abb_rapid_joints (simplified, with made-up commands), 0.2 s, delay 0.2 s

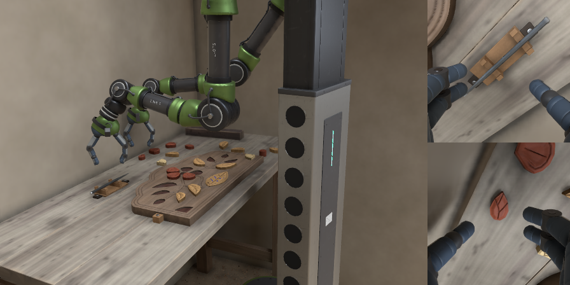R joints -26 28 57 17 -48 152, 624 74 62, 1 0 -100, -69 -73 0, 53, tips 0 -36 146, 12 34 146, -12 35 147. L joints 13 -6 109 -26 -72 -139, 458 354 102, 0 0 -100, 61 79 0, 67, tips 0 43 145, 12 -42 147, -12 -42 147. Torso joints 730. Base. Camera -679 1157 560, 61 -73 -29, -77 -63 -3
T_ROB_R: MoveAbsJ [-26.3,28.2,57.5,17.1,-48.4,152.5], v10, fine, tool0;
T_ROB_R: g_MoveTo 52.9;
T_ROB_R: Set_thumb [0.0,-35.6,145.6];
T_ROB_R: Set_index [11.5,34.0,146.1];
T_ROB_R: Set_middle [-11.5,34.8,146.9];
T_ROB_L: MoveAbsJ [12.9,-5.9,109.2,-25.6,-71.9,-139.0], v10, fine, tool0;
T_ROB_L: g_MoveTo 67.5;
T_ROB_L: Set_thumb [0.0,42.6,145.1];
T_ROB_L: Set_index [11.5,-41.9,146.5];
T_ROB_L: Set_middle [-11.5,-41.9,146.7];
Set_torso [730.1];
Set_base [0.0,0.0,0.0];

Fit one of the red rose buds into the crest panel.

T_ROB_R: MoveAbsJ [-26.2,30.0,49.4,19.1,-42.5,149.3], v200, fine, tool0;
T_ROB_R: g_MoveTo 35.0;
T_ROB_R: Set_thumb [0.0,-25.1,145.6];
T_ROB_R: Set_index [11.5,24.5,147.1];
T_ROB_R: Set_middle [-11.5,24.3,146.9];
T_ROB_L: MoveAbsJ [12.9,-5.9,109.1,-25.7,-71.9,-139.0], v10, fine, tool0;
T_ROB_L: g_MoveTo 66.9;
T_ROB_L: Set_thumb [0.0,43.3,145.1];
T_ROB_L: Set_index [11.5,-42.1,146.7];
T_ROB_L: Set_middle [-11.5,-42.1,146.7];
Set_base [0.1,-0.1,0.0];
